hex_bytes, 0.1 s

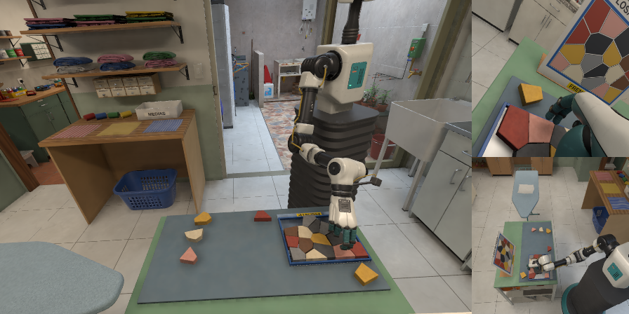R 317 599 486, 0 100 0, -20 0 -98, 57, tips 15 11 124, 24 82 125, 6 84 125, -10 40 66, -21 39 59. Base. Camera 674, -3 49 87, 100 6 0

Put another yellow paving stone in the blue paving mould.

85F8DB8008058076A5661800800800800800800800800800800800800800800800800800800
